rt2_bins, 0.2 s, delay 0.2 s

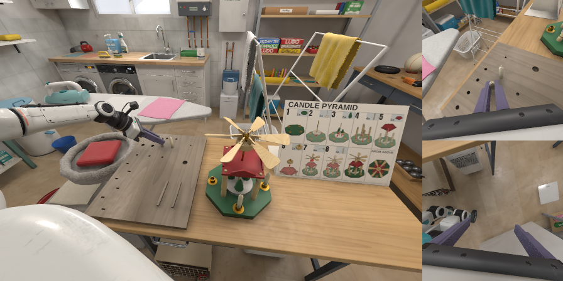R 222 -458 133, 0 0 -100, 1 -100 0, 128. L 503 541 53, 57 -29 -77, -46 -89 0, 12. Base. Head 31 39. Camera 143 45 511, 66 40 -63, 52 -85 0

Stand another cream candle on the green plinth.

0 128 128 128 128 128 128 0 128 126 142 128 128 128 254 128 128 128 128 128
